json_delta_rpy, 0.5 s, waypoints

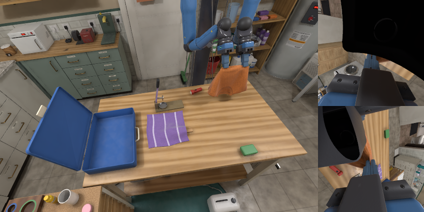R 459 -78 303, 57 0 -82, 82 0 57, 3. L 460 44 292, 58 0 -81, -81 0 -58, 2. Base. Camera 1151 -527 837, -66 3 -75, 14 99 -8

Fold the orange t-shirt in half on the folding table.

{"right": {"position": {"x": -76.6, "y": 16.5, "z": -14.3}, "rotation": {"roll": 0.1, "pitch": 4.8, "yaw": -0.1}, "grip": 0.01}, "left": {"position": {"x": -76.8, "y": 16.5, "z": -15.2}, "rotation": {"roll": -0.1, "pitch": 4.7, "yaw": -0.1}, "grip": 0.00}}
